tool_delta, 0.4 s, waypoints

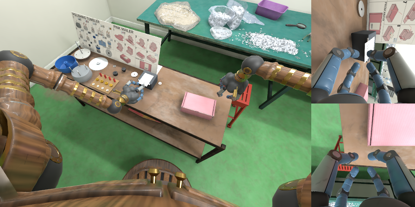R 444 694 506, 7 98 20, -43 -15 89, 44, tips 0 -32 179, 32 0 179, 0 32 179, -32 0 179. L -117 771 604, 41 42 81, -50 -64 58, 36, tips 0 28 179, 28 0 179, 0 -27 179, -28 0 179. Base. Camera 858, 0 85 52, 100 0 0

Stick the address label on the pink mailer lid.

R500500500t500500500i500500500m500499499r500500500 L491509551499501501501t500500500i500500500m500500500r500500500 B500500500
